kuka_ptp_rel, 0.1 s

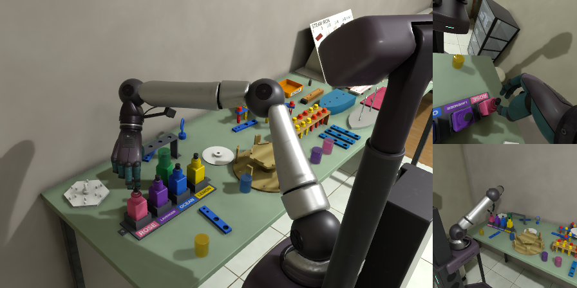R joints 24 55 63 66 -11 91 -102, 533 143 159, 0 0 -100, -66 75 0, 22, tips 15 28 125, 24 65 125, 6 65 125, -10 40 66, -21 39 60. Torso joints 605. Base. Camera -188 667 880, 53 -63 -56, -74 -67 5

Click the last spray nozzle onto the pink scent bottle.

PTP_REL {A1 2.93, A2 -2.18, A3 0.63, A4 4.31, A5 1.04, A6 -5.70, A7 1.60}
GRIP(22.3)
